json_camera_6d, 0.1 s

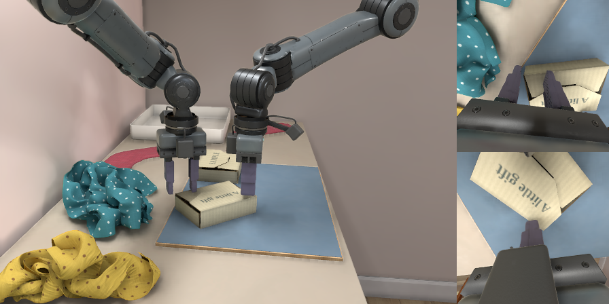R 40 76 877, -3 95 32, 10 -32 94, 0. L -100 72 907, -3 95 32, 96 -6 28, 39. Base. Camera 422, 3 -95 -32
{"right": {"position": [0.040, 0.076, 0.877], "rotation": [-0.995, -0.058, 0.082, 0.096, -0.316, 0.944], "gripper": 0.000}, "left": {"position": [-0.100, 0.072, 0.907], "rotation": [-0.290, -0.311, 0.905, 0.957, -0.063, 0.285], "gripper": 0.039}, "base": [0.000, 0.000, 0.000]}

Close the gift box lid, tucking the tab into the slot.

{"right": {"position": [0.048, 0.056, 0.868], "rotation": [-0.995, -0.057, 0.082, 0.096, -0.315, 0.944], "gripper": 0.040}, "left": {"position": [-0.106, 0.051, 0.902], "rotation": [-0.289, -0.311, 0.905, 0.957, -0.063, 0.284], "gripper": 0.079}, "base": [0.000, 0.000, 0.000]}
